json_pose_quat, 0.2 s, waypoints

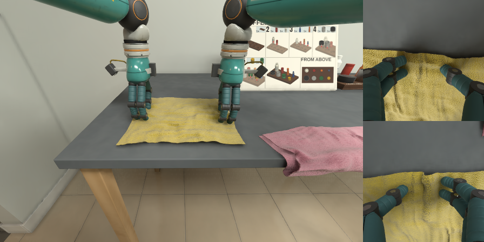R 559 -120 867, -2 0 -100, -100 6 2, 51, tips 0 -34 145, 12 35 146, -12 33 147. L 572 109 867, -3 1 -100, 100 -6 -3, 52, tips 0 36 145, 12 -33 147, -12 -34 147. Base. Head 0 32. Camera 197 0 1061, 85 0 -52, 0 -100 0
{"right": {"position": [0.559, -0.120, 0.867], "rotation": [0.005, 0.684, -0.729, -0.007], "gripper": 0.051, "thumb": [0.000, -0.034, 0.145], "index": [0.012, 0.035, 0.146], "middle": [-0.012, 0.033, 0.147]}, "left": {"position": [0.572, 0.109, 0.867], "rotation": [0.013, -0.728, -0.686, 0.007], "gripper": 0.052, "thumb": [0.000, 0.036, 0.145], "index": [0.012, -0.033, 0.147], "middle": [-0.012, -0.034, 0.147]}, "base": [0.000, 0.000, 0.000], "head": [0.002, 0.551]}

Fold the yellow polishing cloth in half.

{"right": {"position": [0.560, -0.120, 0.866], "rotation": [0.006, 0.684, -0.729, -0.008], "gripper": 0.029, "thumb": [0.000, -0.020, 0.142], "index": [0.012, 0.023, 0.145], "middle": [-0.012, 0.022, 0.145]}, "left": {"position": [0.573, 0.109, 0.867], "rotation": [0.013, -0.728, -0.686, 0.008], "gripper": 0.027, "thumb": [0.000, 0.019, 0.142], "index": [0.012, -0.021, 0.144], "middle": [-0.012, -0.021, 0.144]}}
